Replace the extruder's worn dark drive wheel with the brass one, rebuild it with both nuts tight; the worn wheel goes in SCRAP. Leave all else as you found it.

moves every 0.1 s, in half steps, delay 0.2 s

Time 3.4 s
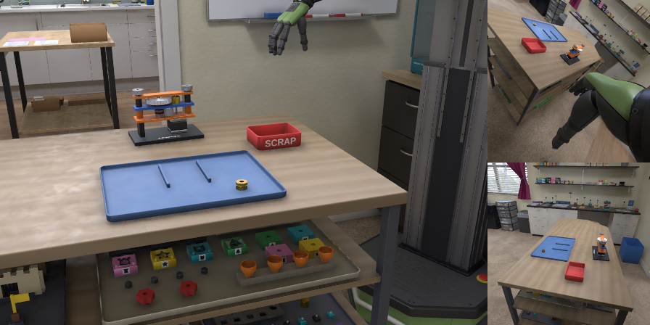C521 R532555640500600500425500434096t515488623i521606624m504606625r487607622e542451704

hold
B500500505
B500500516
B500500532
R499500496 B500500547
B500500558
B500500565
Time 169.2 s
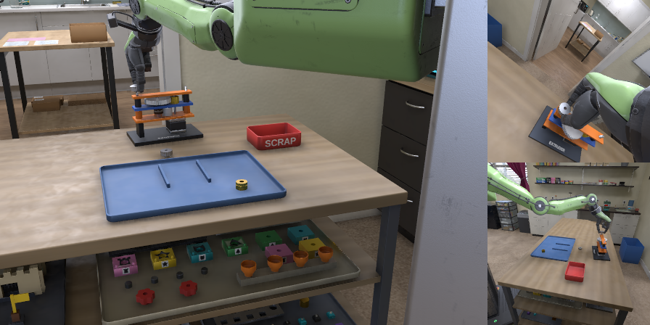C521 R434560544500600500459499591010t515529624i515562625m507544563r490543556e496521470

R540494480500512500500
R557510472500516500500
R569524466499520498500
R578534461499522498500
R582548459500522500500
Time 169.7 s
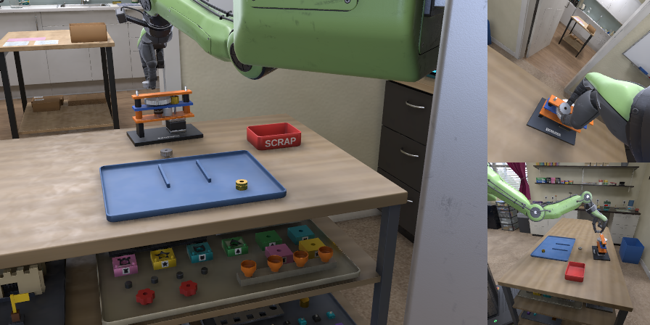C521 R444560539500600501468499595010t515529624i515562625m507545563r490543556e503529468

R582556459500522500500
R578562461499522498500
R575564464499518498500
R562568469500512500500
R546568478500506500500
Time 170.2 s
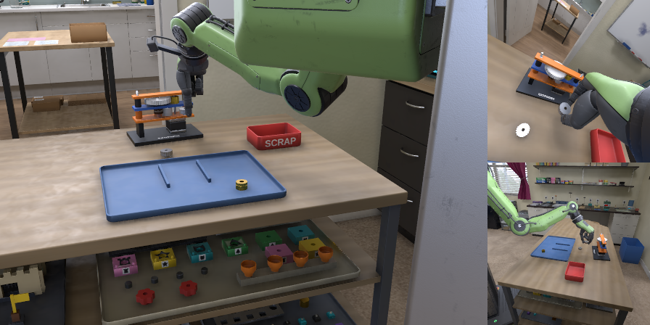C521 R468576527500600500490500599010t515529624i515562625m507545563r490543556e530546461

R525564486499500498500
R506554495499494498500t502510498i502490497m500500499
R499538498500492500500t501503499i501497499m500500499
R499520498t500499500i500501500m500500501
R500508500t499498500i499502500m500500501
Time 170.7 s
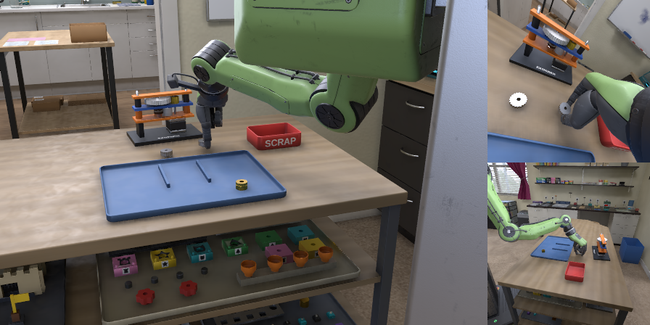C521 R475591524500600500489500599010t515529624i516562625m507545563r490543556e538549456

R500502500t499497500i499503500
Rt500496500i500505500
Rt500495500i500508500m500501503r500498504
Rt501494500i500509500m500500505r500497506
Rt501494500i500508500m500500506r501498507
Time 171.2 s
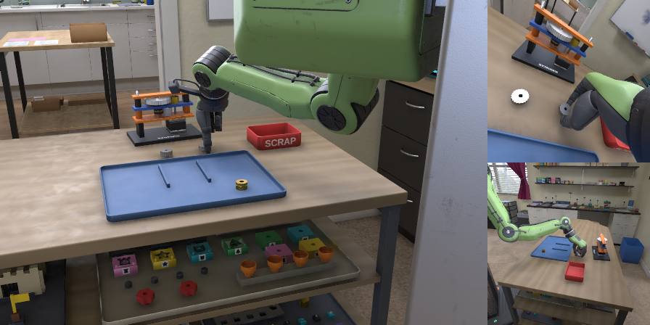C521 R475592524500600500488500599017t515524624i515567625m507545564r490542557e538550456

Rm499500506r500500506
Rt500500501i500501501m499499506r500500505
R500500500t500506500i500496500m500499503r500500502
R500490500500502500500t501512499i501490499m500499499r500501498
R500478500500504500500t501516497i501486497m500500497r500500497
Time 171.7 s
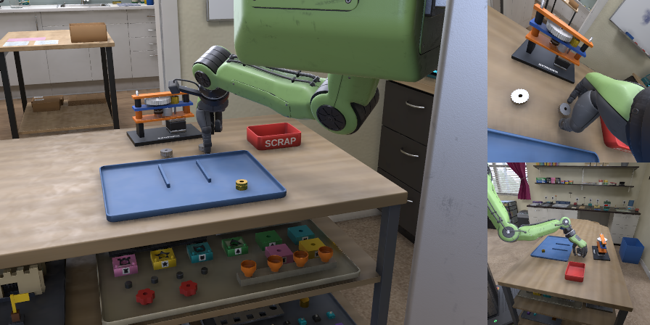C521 R475592524500600500488500599024t515520624i515574625m506544573r490540566e538550456

R498462501500506500500t499497500i499501500m500500502r500500501
R500452500500508500500t499492501m500500502
R500458500500508500500i499508502
R500472500m500500501
R500484500500502500500
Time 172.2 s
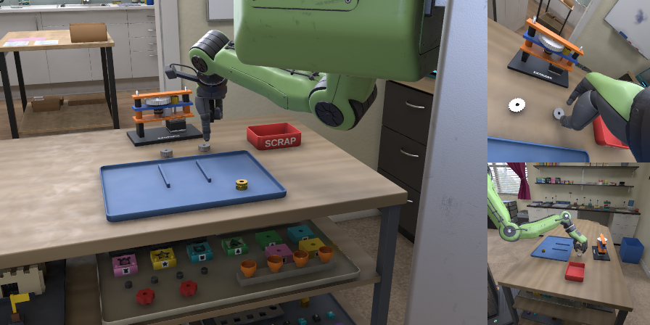C521 R475584524500600501494499600017t515524624i515569625m506543573r490540566e537548457

hold
hold
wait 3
R498500501
hold
hold
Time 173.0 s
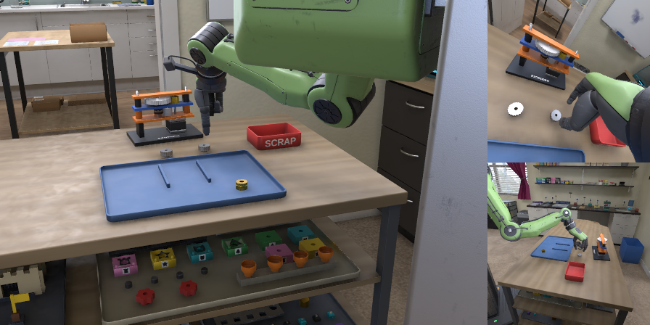C521 R475581524500600500495500600020t515522624i515572626m506543574r490540566e537548459

R499500498
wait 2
Rt500496501i500505501m500500504
Rt500486502i502515502m499502519
Rt500477501i504524500m498522541
Rt501474499i505522499m498552545
Ri506519497m501552529
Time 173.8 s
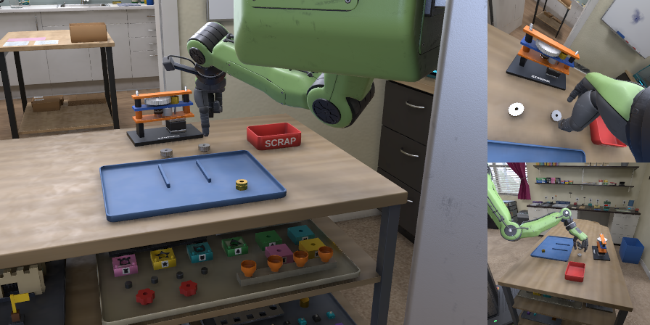C521 R474581524500600500495500600034t515514626i516582627m506543587r490540566e537548459

Rt500487497i505510498m502535509
Ri503506498m502518500
Rm501511500
hold
Rm500503500
